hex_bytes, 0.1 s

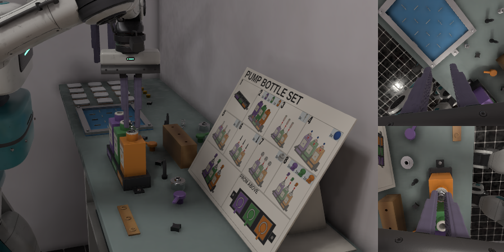R -127 353 1031, 0 100 0, -99 0 -14, 13. L -248 280 1390, 0 100 0, 97 0 -25, 35. Base. Camera 509, 1 33 94, 100 -2 0

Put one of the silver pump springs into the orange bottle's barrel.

801801833800800800D16800800800800800800B9F800800800
